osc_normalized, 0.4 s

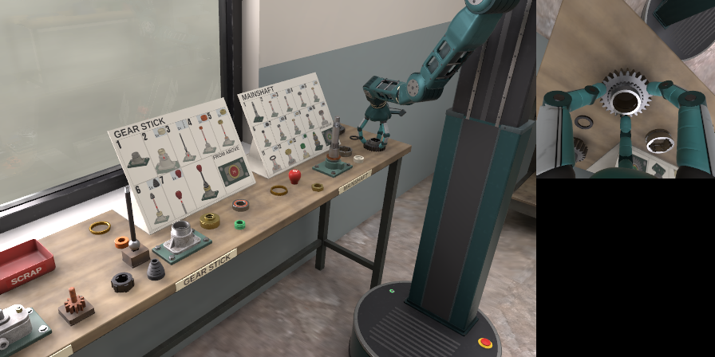R -155 -412 30, 0 0 -100, 99 17 0, 66, tips 0 -41 151, 38 22 152, -34 20 151. Base. Camera 1357 481 739, -64 -62 -46, -70 71 2

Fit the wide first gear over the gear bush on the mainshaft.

[0.043, -0.006, 0.112, 0.011, -0.001, 0.021, 0.31, 0.000, 0.011, -0.003, -0.017, -0.009, -0.008, 0.013, -0.011, -0.004, 0.000, 0.000, 0.000]
